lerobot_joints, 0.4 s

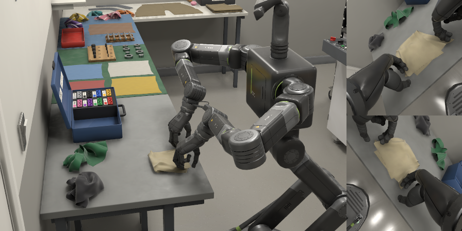R joints 89 41 -106 130 49 -70 77, 356 -89 868, -16 -6 -99, 91 37 -17, 27, tips 15 26 125, 24 67 125, 6 68 126, -10 41 66, -21 39 59. L joints 84 42 -100 132 40 -77 84, 377 94 880, -5 2 -100, -97 23 5, 27, tips 15 -26 125, 24 -67 125, 6 -68 126, -10 -40 66, -22 -39 60. Torso joints 289. Base. Camera 713 1536 1808, -17 -88 -44, -98 20 -1
{"right_j1.pos": 89.1, "right_j2.pos": 41.1, "right_j3.pos": -106.1, "right_j4.pos": 130.1, "right_j5.pos": 49.1, "right_j6.pos": -69.6, "right_j7.pos": 76.6, "right_grip.pos": 28, "right_thumb_x.pos": 15.0, "right_thumb_y.pos": 25.9, "right_thumb_z.pos": 124.6, "right_index_x.pos": 23.7, "right_index_y.pos": 67.3, "right_index_z.pos": 125.3, "right_middle_x.pos": 6.3, "right_middle_y.pos": 67.7, "right_middle_z.pos": 125.7, "right_ring_x.pos": -10.2, "right_ring_y.pos": 40.7, "right_ring_z.pos": 65.8, "right_little_x.pos": -21.5, "right_little_y.pos": 38.7, "right_little_z.pos": 59.3, "left_j1.pos": 83.6, "left_j2.pos": 42.3, "left_j3.pos": -100.3, "left_j4.pos": 131.9, "left_j5.pos": 39.8, "left_j6.pos": -77.2, "left_j7.pos": 83.8, "left_grip.pos": 28, "left_thumb_x.pos": 15.4, "left_thumb_y.pos": -25.9, "left_thumb_z.pos": 124.5, "left_index_x.pos": 24.0, "left_index_y.pos": -67.4, "left_index_z.pos": 125.4, "left_middle_x.pos": 6.2, "left_middle_y.pos": -67.7, "left_middle_z.pos": 125.6, "left_ring_x.pos": -10.3, "left_ring_y.pos": -40.4, "left_ring_z.pos": 65.7, "left_little_x.pos": -21.7, "left_little_y.pos": -38.8, "left_little_z.pos": 59.8, "t1.pos": 289.1, "forward.pos": 0.0, "left.pos": 0.0, "turn_left.pos": 0.0}

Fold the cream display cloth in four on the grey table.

{"right_j1.pos": 89.1, "right_j2.pos": 41.0, "right_j3.pos": -106.1, "right_j4.pos": 130.0, "right_j5.pos": 49.1, "right_j6.pos": -69.7, "right_j7.pos": 76.6, "right_grip.pos": 28, "right_thumb_x.pos": 14.9, "right_thumb_y.pos": 26.0, "right_thumb_z.pos": 124.6, "right_index_x.pos": 24.2, "right_index_y.pos": 68.1, "right_index_z.pos": 125.8, "right_middle_x.pos": 6.4, "right_middle_y.pos": 67.4, "right_middle_z.pos": 125.2, "right_ring_x.pos": -10.3, "right_ring_y.pos": 40.7, "right_ring_z.pos": 66.0, "right_little_x.pos": -21.1, "right_little_y.pos": 38.7, "right_little_z.pos": 59.3, "left_j1.pos": 81.9, "left_j2.pos": 41.5, "left_j3.pos": -100.7, "left_j4.pos": 133.0, "left_j5.pos": 33.9, "left_j6.pos": -80.3, "left_j7.pos": 88.6, "left_grip.pos": 28, "left_thumb_x.pos": 15.4, "left_thumb_y.pos": -26.0, "left_thumb_z.pos": 124.5, "left_index_x.pos": 23.2, "left_index_y.pos": -66.9, "left_index_z.pos": 125.4, "left_middle_x.pos": 6.4, "left_middle_y.pos": -67.1, "left_middle_z.pos": 125.2, "left_ring_x.pos": -10.4, "left_ring_y.pos": -40.0, "left_ring_z.pos": 65.0, "left_little_x.pos": -21.4, "left_little_y.pos": -38.8, "left_little_z.pos": 59.9, "t1.pos": 289.0, "forward.pos": 0.0, "left.pos": 0.1, "turn_left.pos": 0.0}
